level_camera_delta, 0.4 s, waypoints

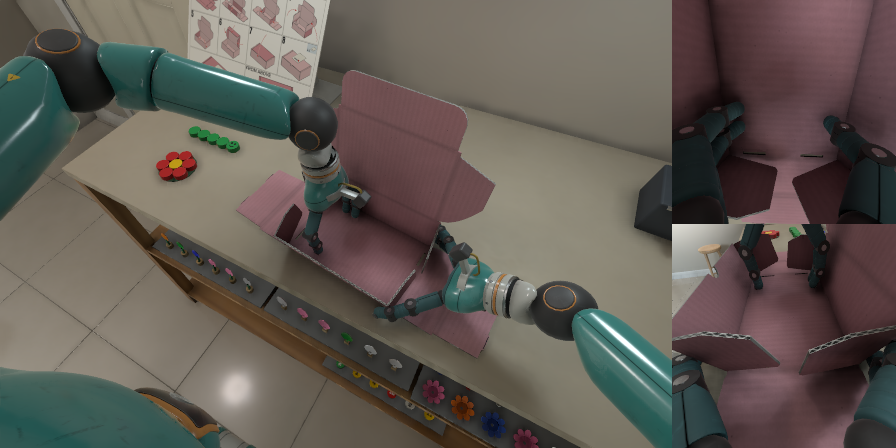R 96 536 283, -71 48 51, 59 1 81, 126, tips 0 -92 134, 12 103 128, -12 94 134. L -25 540 379, 9 99 -4, -59 2 -81, 88, tips 0 54 146, 12 -51 147, -12 -52 147. Base. Camera 1320, -4 81 58, 100 4 0

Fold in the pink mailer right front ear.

R502497506500499500500t500501501i500490507m500498502 L499517498500500499485t500491501i500500500m500509501 B500500500
